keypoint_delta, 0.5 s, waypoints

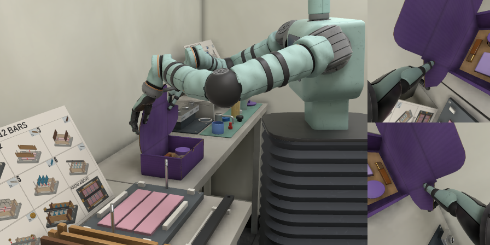R -12 366 1543, 25 95 17, -96 22 18, 0, tips 58 73 73, 21 70 103, 4 61 108. L -125 365 1251, 7 95 -30, 83 -22 -51, 0, tips 59 -73 73, 22 -76 103, 4 -58 106. Base. Camera 1335, 0 26 96, 100 1 0

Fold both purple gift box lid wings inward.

R495506509527489430532495440t495504498i497476495m500476489 L490506497567488534564495523t498498499i497527496m500519493 B500500500
